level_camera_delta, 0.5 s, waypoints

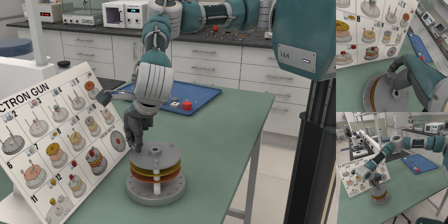R -86 405 705, -1 100 -1, -38 1 92, 18, tips 14 30 124, 23 59 125, 7 67 127, -10 42 56, -22 42 51. Base. Camera 523, 0 41 91, 100 1 0

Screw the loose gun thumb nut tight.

R501499500500500500485t504516495i499494498m499483493r500501500l501500500 B500500500
